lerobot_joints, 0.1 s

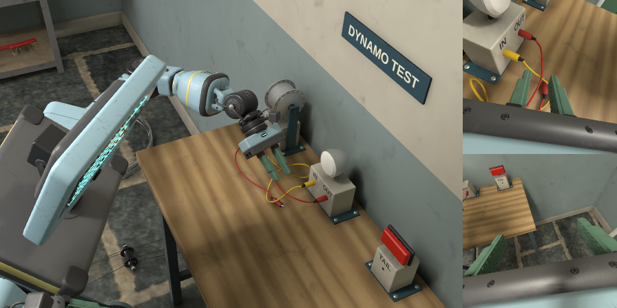R joints 62 99 43 130 -66 85 28, 352 -327 368, 79 24 -56, 37 -92 12, 110. L joints 113 80 -73 109 -70 43 -26, 578 333 84, 56 -58 -59, -72 -69 0, 28. Torso joints 245. Base. Camera 551 -675 1067, -7 73 -67, 99 10 0
{"right_j1.pos": 62.0, "right_j2.pos": 98.6, "right_j3.pos": 43.1, "right_j4.pos": 130.4, "right_j5.pos": -65.8, "right_j6.pos": 84.9, "right_j7.pos": 28.4, "right_grip.pos": 100, "left_j1.pos": 112.7, "left_j2.pos": 79.7, "left_j3.pos": -73.1, "left_j4.pos": 108.6, "left_j5.pos": -70.4, "left_j6.pos": 43.3, "left_j7.pos": -26.1, "left_grip.pos": 25, "t1.pos": 245.1, "forward.pos": 0.0, "left.pos": 0.0, "turn_left.pos": 0.0}

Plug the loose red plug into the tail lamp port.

{"right_j1.pos": 62.0, "right_j2.pos": 98.6, "right_j3.pos": 43.1, "right_j4.pos": 130.4, "right_j5.pos": -65.9, "right_j6.pos": 85.0, "right_j7.pos": 28.4, "right_grip.pos": 100, "left_j1.pos": 109.8, "left_j2.pos": 79.3, "left_j3.pos": -71.2, "left_j4.pos": 102.7, "left_j5.pos": -57.1, "left_j6.pos": 49.6, "left_j7.pos": -46.1, "left_grip.pos": 25, "t1.pos": 245.1, "forward.pos": 0.1, "left.pos": 0.0, "turn_left.pos": 0.0}
